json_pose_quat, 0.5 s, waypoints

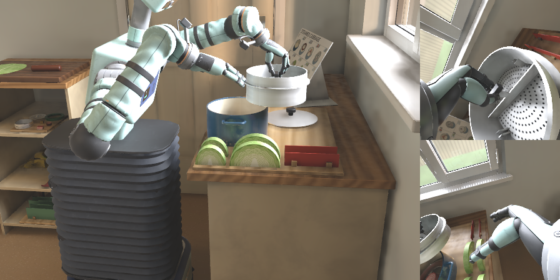R 442 -329 305, 28 77 -58, 89 -44 -15, 81, tips 13 -10 103, 18 89 104, 3 90 105. L 569 -16 239, 2 21 -98, -100 1 -1, 7, tips 13 -28 104, 18 -48 106, 4 -48 105. Base. Camera 578 -1464 589, -15 92 -37, 99 15 -3
{"right": {"position": [0.442, -0.329, 0.305], "rotation": [0.298, -0.772, -0.440, -0.349], "gripper": 0.081, "thumb": [0.013, -0.010, 0.103], "index": [0.018, 0.089, 0.104], "middle": [0.003, 0.090, 0.105]}, "left": {"position": [0.569, -0.016, 0.239], "rotation": [0.081, -0.699, 0.707, 0.070], "gripper": 0.007, "thumb": [0.013, -0.028, 0.104], "index": [0.018, -0.048, 0.106], "middle": [0.004, -0.048, 0.105]}, "base": [0.000, 0.000, 0.000]}

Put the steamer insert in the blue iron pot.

{"right": {"rotation": [0.297, -0.772, -0.440, -0.349]}, "left": {"position": [0.463, -0.004, 0.229], "rotation": [0.078, -0.700, 0.706, 0.077], "gripper": 0.000, "thumb": [0.013, -0.043, 0.099], "index": [0.017, -0.036, 0.101], "middle": [0.004, -0.044, 0.103]}}
